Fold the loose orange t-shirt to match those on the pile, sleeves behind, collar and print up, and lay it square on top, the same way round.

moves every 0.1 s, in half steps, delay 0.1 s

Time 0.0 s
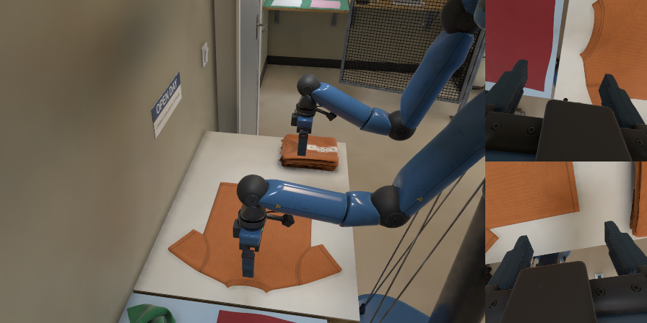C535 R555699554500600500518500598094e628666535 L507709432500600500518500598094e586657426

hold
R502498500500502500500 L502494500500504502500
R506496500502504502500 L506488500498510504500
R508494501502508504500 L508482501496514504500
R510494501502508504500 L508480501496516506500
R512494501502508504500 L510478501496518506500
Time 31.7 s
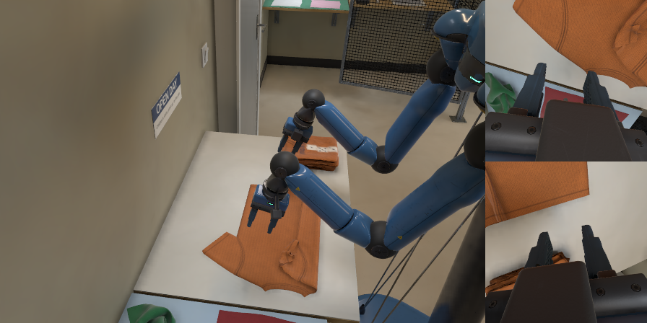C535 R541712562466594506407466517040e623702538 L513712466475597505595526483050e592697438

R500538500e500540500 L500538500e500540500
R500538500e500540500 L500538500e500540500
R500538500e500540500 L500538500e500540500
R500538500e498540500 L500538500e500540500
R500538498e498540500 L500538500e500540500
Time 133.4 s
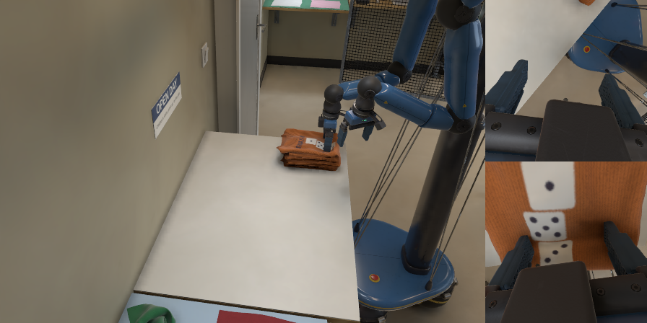C535 R591736616500600500514500599092e663668649 L601698563496598519594497535094e679665544

R506500502
R506500502
hold
R504498500
R504494500
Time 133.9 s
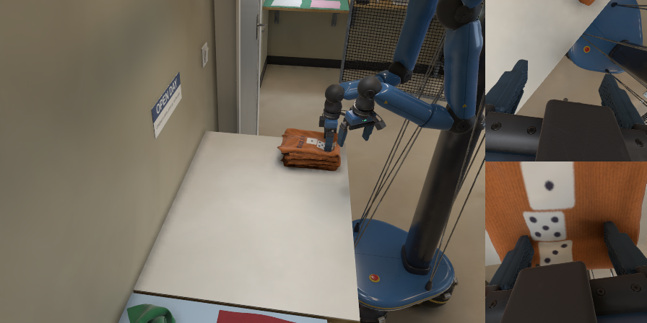C535 R592736616500600500514500599092e664668649 L601698563496598519594497535094e679665544

R502490500
R502482500
R502476500
R500470500
R500468500
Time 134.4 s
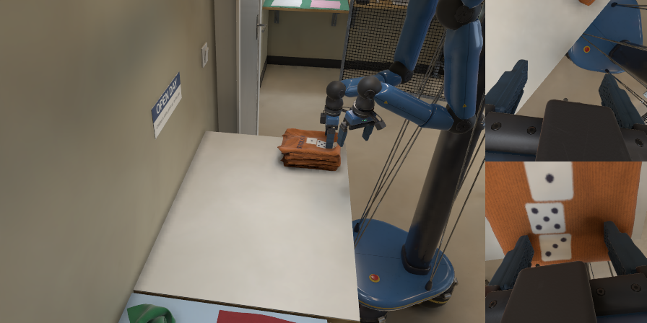C535 R593731616500600500514500599093e665668650 L601698563496598519594497535094e679665544

R500468500
R500468500
R504468498
R508468497502500502500
R516466497502500504500
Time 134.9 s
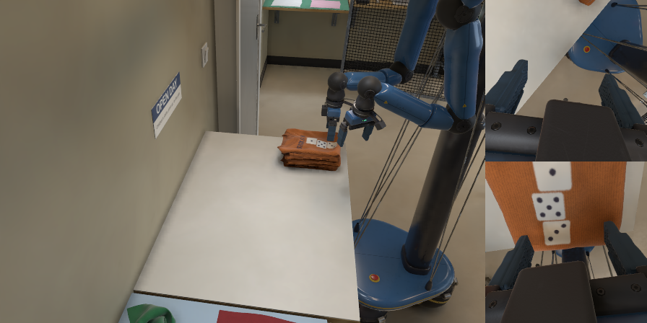C535 R593722616499600500514500599093e666668650 L601698563496598519594497535094e679665544

R522464497
R526462498500500502500
R530460496500500504500
R534460494502500504500
R534460494
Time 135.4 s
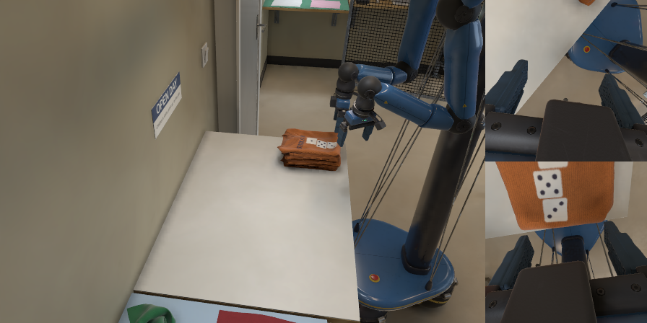C535 R600711615496600501514500599093e671669652 L601698563496598519594497535094e679665544

R536462494500500502500
R534462494500500504500
R534466494
R532470494502500502500
R526474496
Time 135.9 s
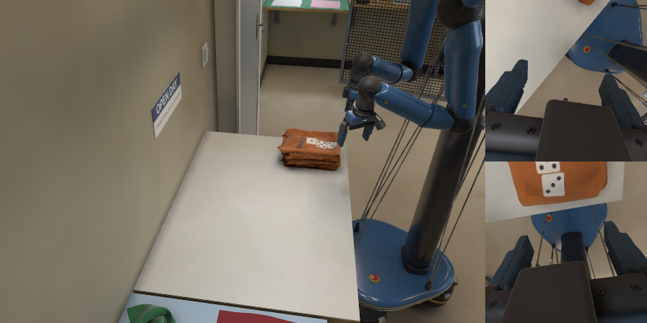C535 R610701614493600502514499599093e676668655 L601698563496598519594497535094e679665544

R522480497500500502500
R516486497500500504500
R510490499
hold
R502500500500500500500
